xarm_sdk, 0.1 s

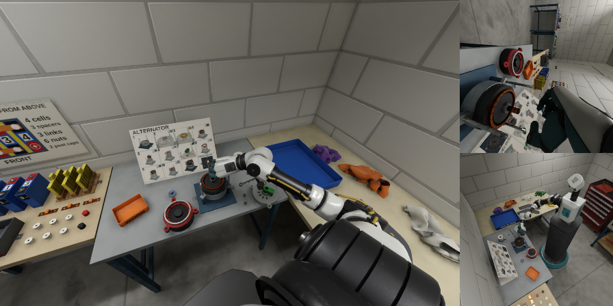R 484 -307 205, 80 -7 -60, 9 100 0, 12, tips 17 27 106, 17 66 107, 6 43 74, -10 40 66, -21 39 60. Base. Head -37 41. Camera 58 -56 733, 60 -45 -66, -60 -80 0
arm.set_servo_cartesian([484.3, -306.6, 205.1, 179.8, 53.4, 174.6])
arm.set_gripper_position(110)
arm.move_thumb(17.1, 27.4, 106.3)
arm.move_index(17.4, 66.4, 107.1)
arm.move_middle(6.3, 43.3, 74.5)
arm.move_ring(-9.9, 40.3, 65.8)
arm.move_little(-21.3, 39.0, 59.7)
base.move(0.0, 0.0, 0.0)
head.move(-37.1, 41.4)

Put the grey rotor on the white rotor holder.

arm.set_servo_cartesian([501.5, -300.5, 201.2, 179.8, 63.2, 173.1])
arm.set_gripper_position(112)
arm.move_thumb(16.8, 27.5, 106.2)
arm.move_index(17.0, 66.6, 107.2)
arm.move_middle(6.2, 43.4, 74.7)
arm.move_little(-21.5, 39.4, 59.7)
base.move(-0.1, 0.0, 0.0)
